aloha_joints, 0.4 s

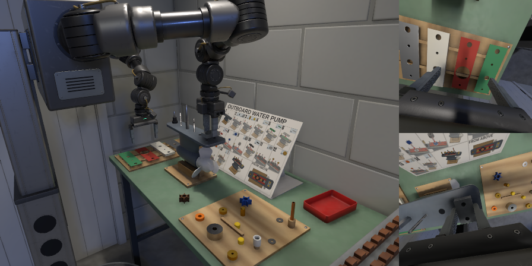R joints 96 27 -112 115 -70 -3 -5, 454 -190 230, 0 1 -100, 2 -100 -1, 35. L joints 80 33 -124 120 -59 -26 84, 360 243 97, 0 1 -100, -100 -3 0, 110. Torso joints 856. Base. Camera -77 -959 560, 50 80 -34, 84 -54 -3
[1.400, 0.576, -2.169, 2.102, -1.022, -0.460, 1.470, 1.00, 1.676, 0.476, -1.960, 2.013, -1.217, -0.057, -0.080, 0.32, 0.856, 0.000, 0.000, 0.000]

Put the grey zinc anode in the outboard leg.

[1.400, 0.576, -2.169, 2.101, -1.021, -0.460, 1.469, 1.00, 1.655, 0.469, -1.969, 2.002, -1.212, -0.083, -0.084, 0.23, 0.856, 0.000, 0.000, 0.000]
